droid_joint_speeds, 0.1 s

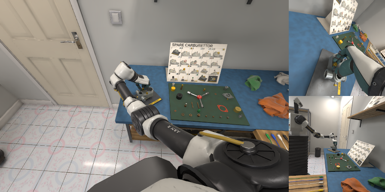R joints 47 -7 44 -44 -96 96, 589 -278 105, -1 -5 -100, -6 -100 5, 15, tips 15 31 124, 24 62 126, 6 61 125, -10 42 56, -22 42 51. Torso joints 395. Base. Head -26 49. Camera 70 -36 694, 58 -28 -76, -43 -90 1

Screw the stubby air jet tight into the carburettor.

[-0.67, 0.05, 1.24, 0.25, 0.70, -1.81, 0.84, 0.000, 0.000, 0.000, 0.000, 0.000, 0.000, 0.000, 0.000, 0.000, 0.000, 0.000, 0.010, 0.000, 0.010, 0.000, 0.000, 0.000, 0.000, 0.00, 0.00, 0.00]
